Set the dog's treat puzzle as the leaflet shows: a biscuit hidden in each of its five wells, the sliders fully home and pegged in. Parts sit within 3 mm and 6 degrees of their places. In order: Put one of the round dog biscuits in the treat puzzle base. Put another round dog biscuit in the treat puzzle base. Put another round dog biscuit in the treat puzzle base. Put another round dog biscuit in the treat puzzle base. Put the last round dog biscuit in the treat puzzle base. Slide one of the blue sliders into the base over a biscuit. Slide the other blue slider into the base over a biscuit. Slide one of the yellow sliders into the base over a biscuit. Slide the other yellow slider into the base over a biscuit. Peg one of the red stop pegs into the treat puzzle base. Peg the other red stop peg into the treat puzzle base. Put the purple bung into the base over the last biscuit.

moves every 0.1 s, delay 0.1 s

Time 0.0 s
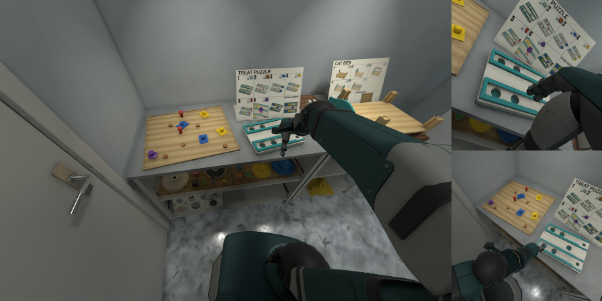C550 R555607353499600500512500599096t515488623i521606624m504606625e547532238

hold
Rm500498500
Ri498500500m500481499
Ri496500500m500456485
Ri495500500m501444462
Ri496500500m502456456
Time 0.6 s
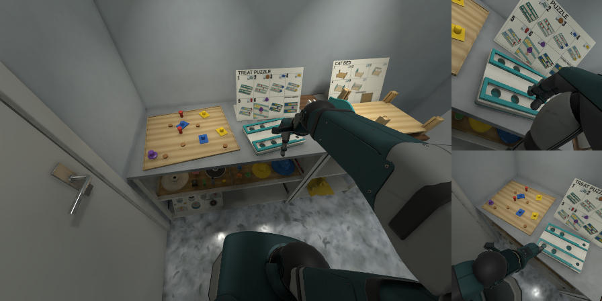C550 R555607353499600500512500599087t515488623i519605624m504575619e547532238

Rm502480467
hold
Rm501498493
Rm500500495
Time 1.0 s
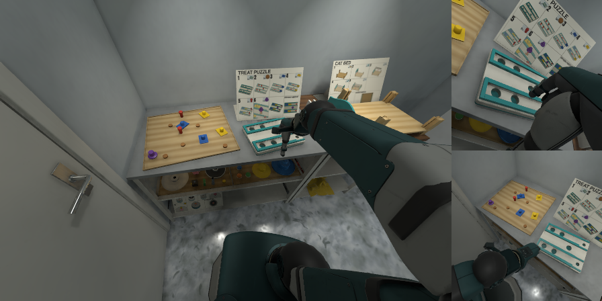C550 R555607353499600500512500599072t515488623i516605624m506544578e547532238

R500497500
R500490500e500491500
R500482500e500482500
R500478500e500477500
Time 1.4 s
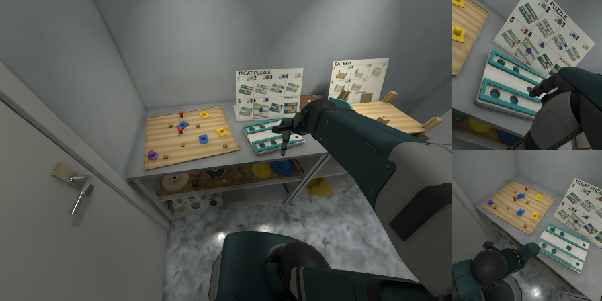C550 R555606353499600500512500599072t515488623i516605624m506544574e547534238

R500480500e500478501
R500486500e500483501
R500494500
hold
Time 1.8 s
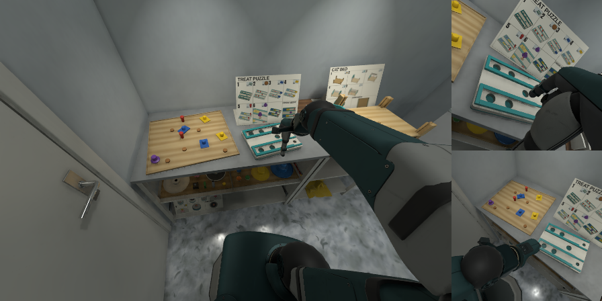C550 R555607353499600500512500599072t515488623i516605624m506544574e547533239

hold
hold
hold
B500500502
B500500510
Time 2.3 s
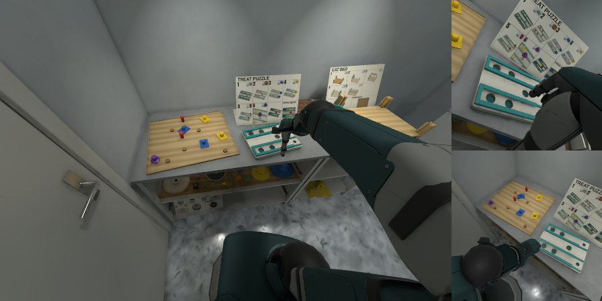C550 R555607353499600500512500599072t515488623i516605624m506544574e547532238

B500500523
B500500538
B500500551
R499500500 B500500562
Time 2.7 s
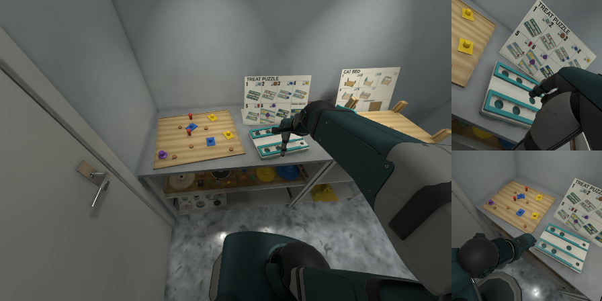C550 R555607353499600500512500599072t515488623i516605624m506544574e547532238

B500500570
B500500575
B500500578
B500500578
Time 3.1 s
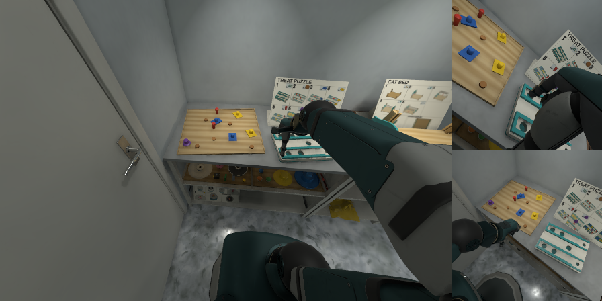C550 R555607353499600500512500599072t515488623i516605624m506544574e547532238

B500500576
B500500571
B500500564
B500500553
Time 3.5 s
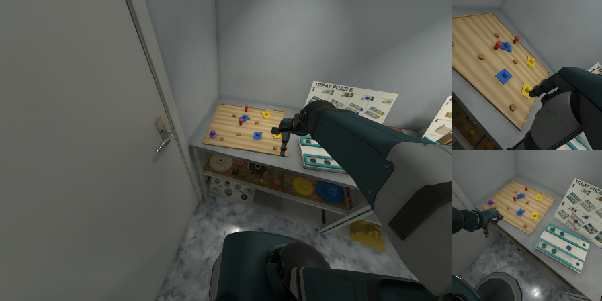C550 R555607353499600500512500599072t515488623i516605624m506544574e548532239

B500500541
R500500500 B500500527
B500500513
R501500500 B506500499
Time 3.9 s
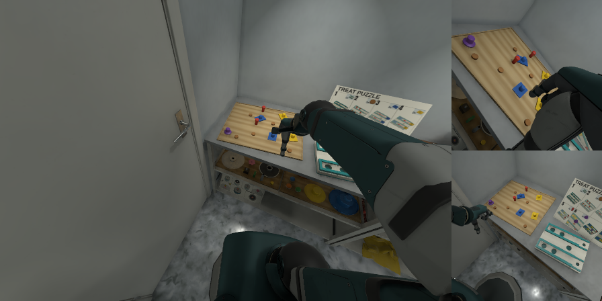C550 R555607353499600500512500599072t515488623i516605624m506544574e548532239

B519500486
B535499474
B548498465
R501501502 B556498461
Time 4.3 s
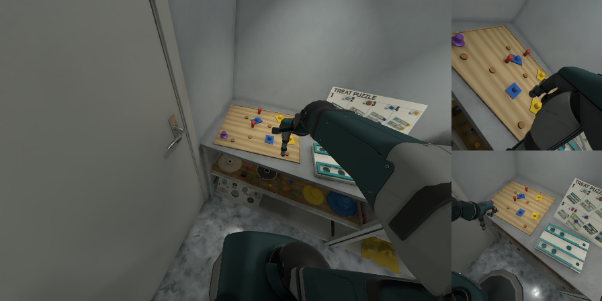C550 R556607353499600500512500599072t515488623i516605624m506544574e547532236

B560498460
B557498461
B549498466
B536499475
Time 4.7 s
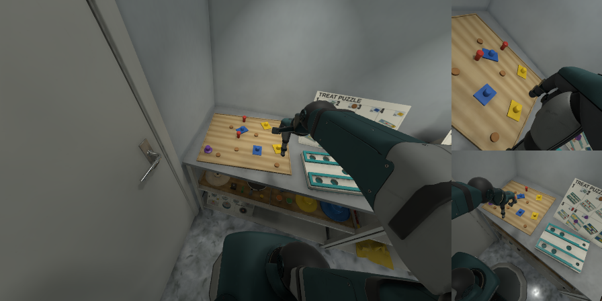C550 R556607353499600500512500599072t515488623i516605624m506544574e547532235

B521500487
R499499498
hold
hold
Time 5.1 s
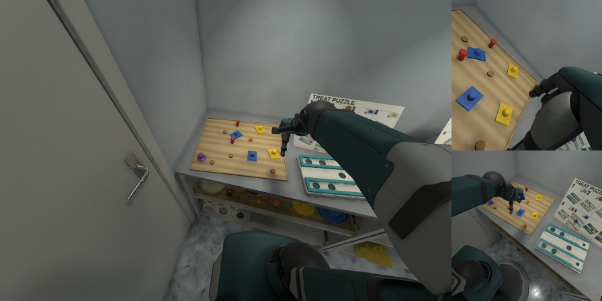C550 R555607353499600500512500599072t515488623i516605624m506544574e548532239

hold
hold
hold
R499506508500503503500t500505501i500491501
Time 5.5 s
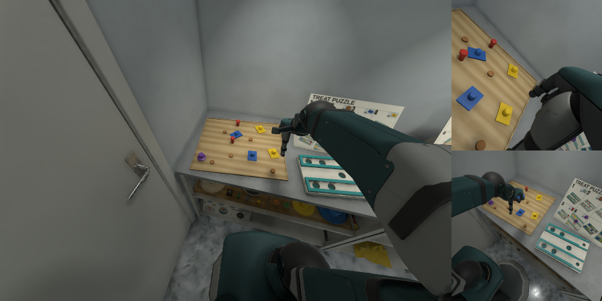C550 R555607353499600500512500599072t515488623i516605624m506544574e547532239

R497514517501507506500t500512501i500483501
R495521526502510509500t500512501i500484501
R494525530503512511500t500513500i500487500
R493528533504514512500t500512500i500486500
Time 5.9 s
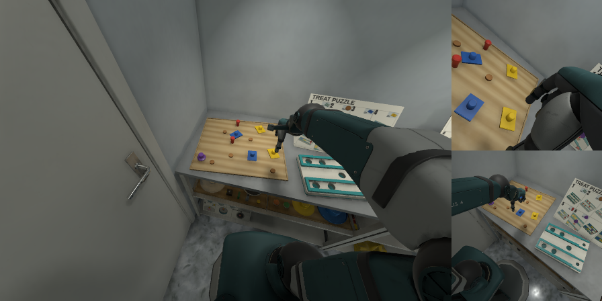C550 R554613361490599502522500597052t515499624i516589625m506544574e548531246

R493529535505514512500t500513500i500487500
R492530536506514512500t500513500i500495500
R492531537506514513500t500511500i500496500
R491533538507513513500t500502500i500496500m500500499
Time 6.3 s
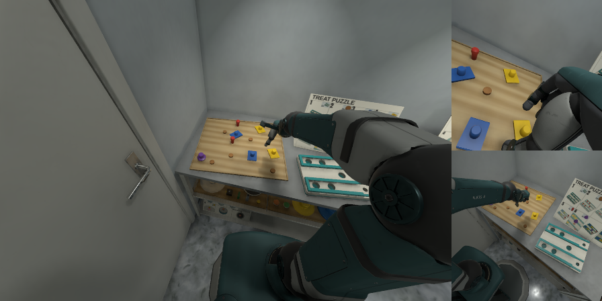C550 R550625375474596511541501591032t515514624i516577625m506544574e550531263

R491533539508512513500t500501500i500497500m500499500
R491533538509511512500t500499500i499500500
R492532537509510512500t500505500i500496500m500500499
R493527531508508510500t500503500i499500500m500501500
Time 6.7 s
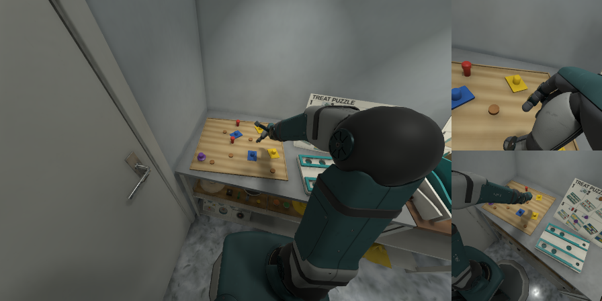C550 R545640393460587527557501582027t515517624i515574625m506543574e550537288

R495520523506506507500t500503500i500497500
R498511512504503504500i500502500m500500501
hold
hold
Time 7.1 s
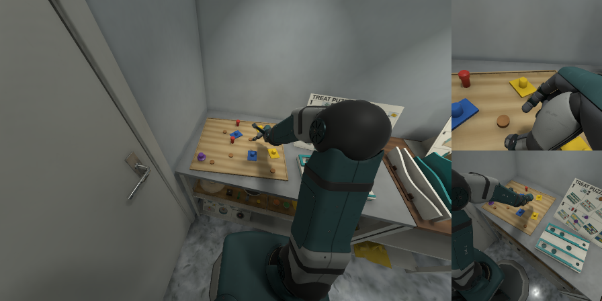C550 R543645400455583534561501579024t515519624i515573625m506544574e550541295

hold
R500507507
R500515514
R499524521
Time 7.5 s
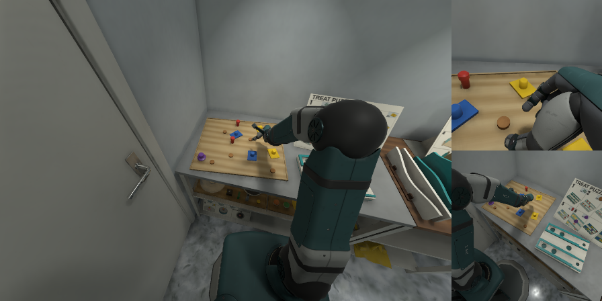C550 R543647402455583535561500579025t515519624i515574625m506544574e550541297

R498528524
R496529523500499500500
R495527520
R494521513501499500500
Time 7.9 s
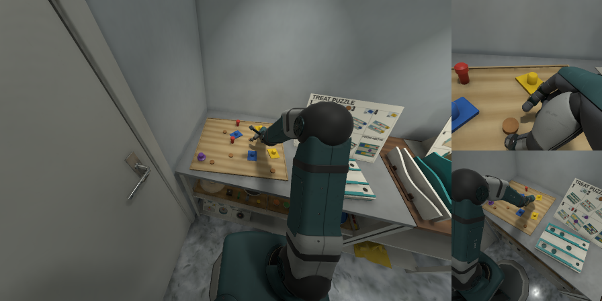C550 R541658411455583534561501580025t515519624i515574625m506544574e550549309

R494515508501499500500
R497508504
hold
R500500500
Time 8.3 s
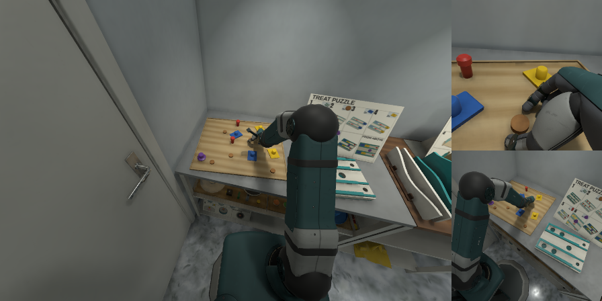C550 R540664414455582534560500580025t515519624i515574625m506544574e549555315

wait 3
Rt500505500i500495500
hold
Rt500505500
Rt500504500i500495500
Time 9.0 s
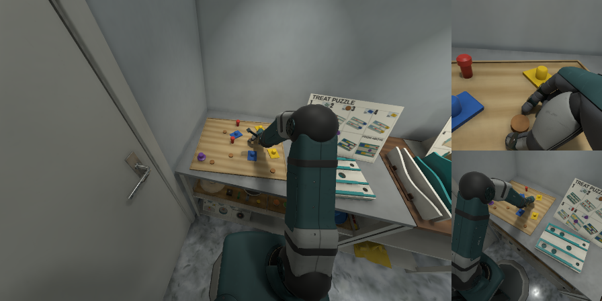C550 R539664414455582534560500580020t515522624i515571625m506543574e549555315

Rt500504500i500495500
Rt500504500
Rt500504500i500495500
Rt500505500i500495500
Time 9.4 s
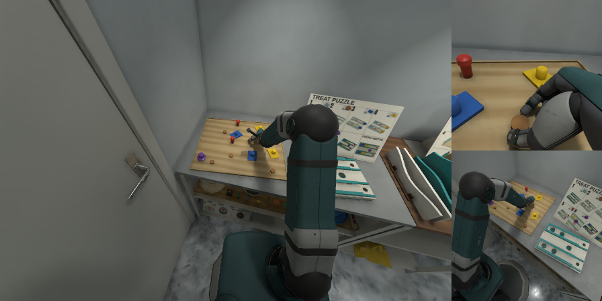C550 R539664414455582534560500580013t516527625i516566625m506543574e549555315

Rt500501499i500498499
Rt500505498i501495498m500500498
Rt500509497i501491497m500500497
Ri501492498
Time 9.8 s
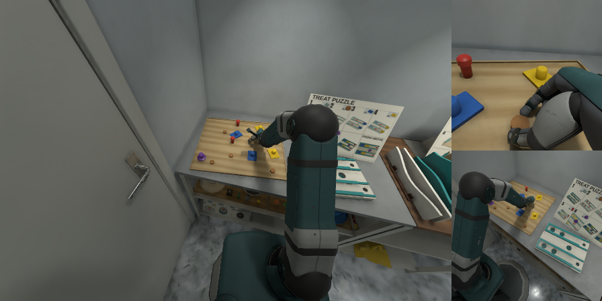C550 R540664414455582534560500580011t516528624i516564625m506544574e549555315

R500493500m500500497
R501482500t501509498i501492498m500500497
R505470497m500500497
R512462492500502500500t501506499i501495499m500500497
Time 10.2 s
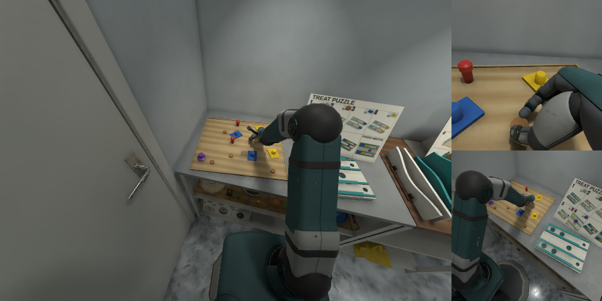C550 R540659414455582534560500580005t515532623i516560624m506544570e549553313

R523465484500504500500t500503500i500498500m500500497
R535478477500507500500t500501500i499500500m500500497
R542491472500508500500t500502500i499499500
R545497471499509500500t501504499i500498499m500501498
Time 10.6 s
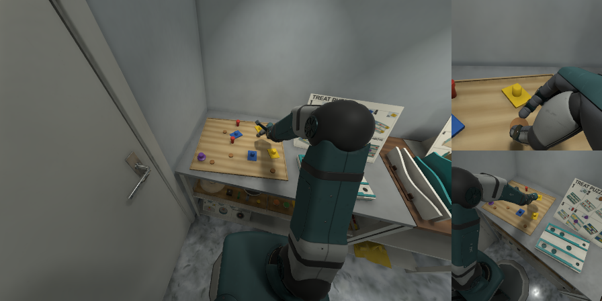C550 R551647407457582537566500576005t515532624i516560625m506544566e552545302

R546499470499510500500t501505499i501496499m500501498
R547501470500510500500t501506498i501495498m500501498
R547501470500510500500t501507498i501494498
R547501470500511500500m500500499
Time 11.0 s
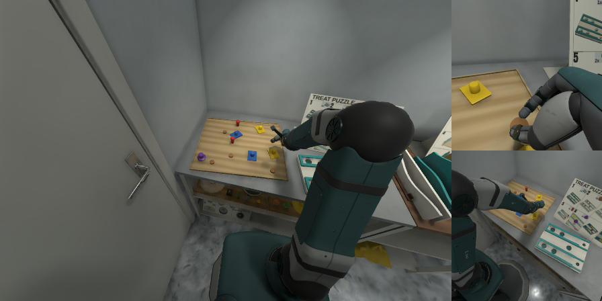C550 R569647395463582543575500566005t515532624i516560624m506545564e557541294

R547500469499511500500t501509498i501494499m500500499
R548500469499511499500
R548500469499511499500
R548501470500512500500t502510498i501492498
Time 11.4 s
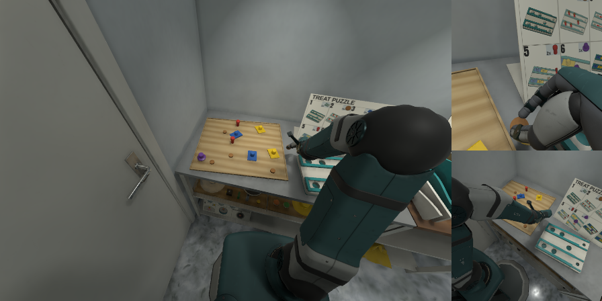C550 R588647383470582548585500553005t515533624i516560625m506545563e561538288

R547502470500512500500
R545504471500511500500
R537508476500509499500
R526514483500506499500
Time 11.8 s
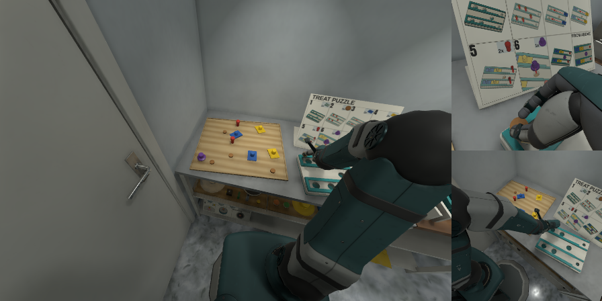C550 R606648372478582552592500539004t515533625i516559625m506545563e565537284

R516514490499504500500
R508508496t502509497
Rt502506498i500496499
R501500499500500499500t502505498i500497499m500500502
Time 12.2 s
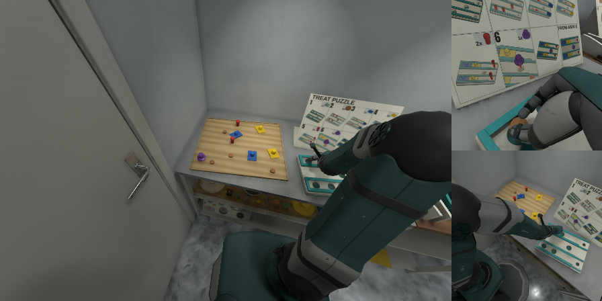C550 R612652369480583553594501535004t515533624i516559625m506545563e569539286

hold
Rm500499503
R500504501t501505499
R501511502
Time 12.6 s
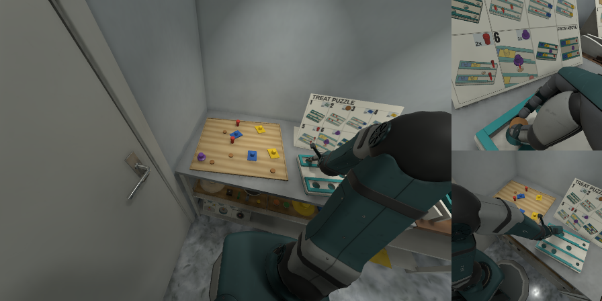C550 R612652369480583553594500535005t516533624i516560625m507544565e569539286

R501515503
R501514502
R500509500
R500504500
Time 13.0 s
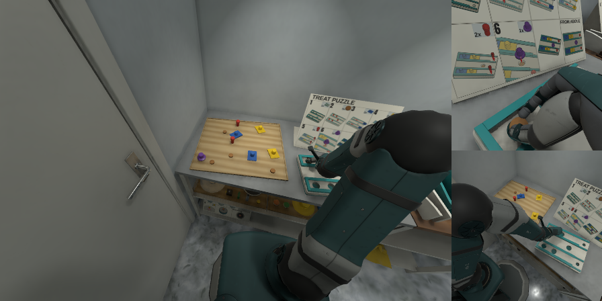C550 R612658369480583553594500535004t516533624i516560625m507544566e571541290

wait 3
R499500500500500500500
hold
R499500500
hold
hold
Rt500502500i500498500
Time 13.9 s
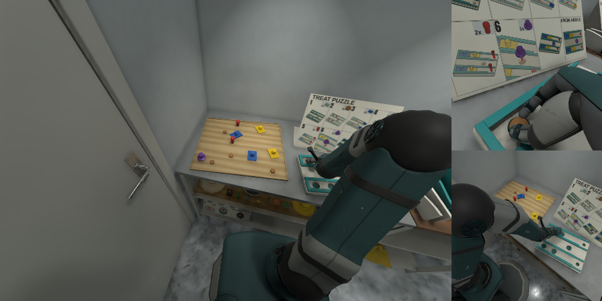C550 R612658369480583553594500535004t516533624i516560625m507544566e572542290

Rt499500500i500499500
Rt500498500i500502500
Rt500496500i500504500
Rt501489500i500511500m500500502
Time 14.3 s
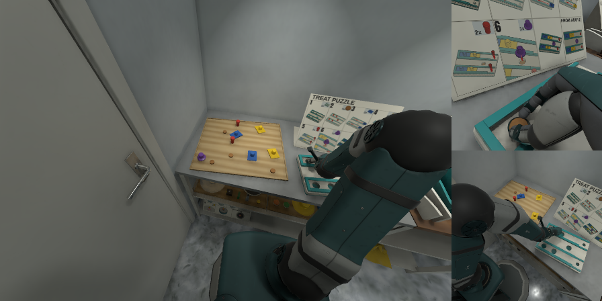C550 R612658369480583553594500535006t515531625i516561625m507544566e572541290

Rt500491500m500501503
Ri499507500m500501504
Rm500500506
hold
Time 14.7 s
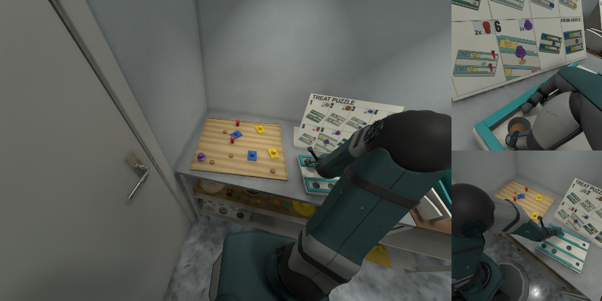C550 R612658369480583553594500535021t516522625i516571625m507545569e572541290

hold
Rm500500502
hold
R500493500
R499481500
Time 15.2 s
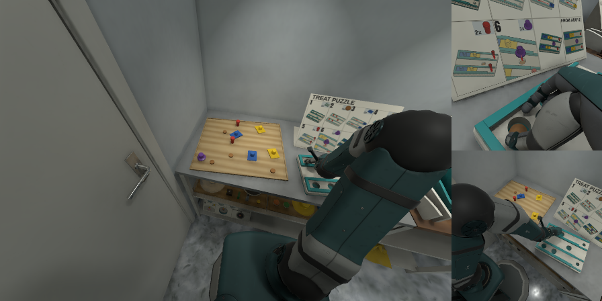C550 R612658369480583553594500535021t516522625i515572625m507544574e572541290

R492473497498497499500
R480474493494492497500
R470481490491488496500
R465490489490486496500
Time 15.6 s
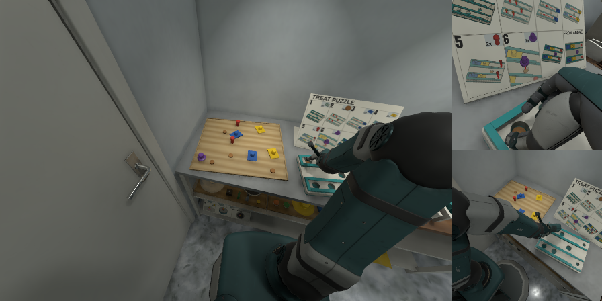C550 R607649367479586547591499542021t516522625i515572625m507544574e566537283

R463497489490484495500
R464499490491484495500
R465499491492484494500
R465499491492483494500
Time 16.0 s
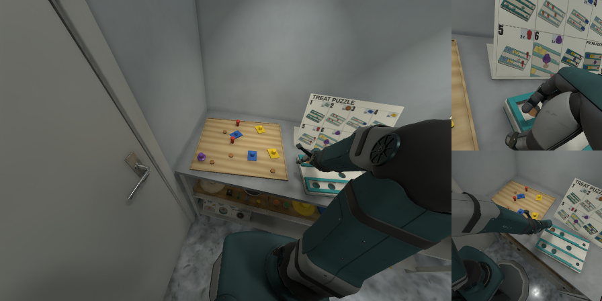C550 R593647362477593530580500560021t516522625i515572625m507544574e559533275

R466500491493483494500
R467500491493483494500
R468499492494483494500
R469499492495483494500
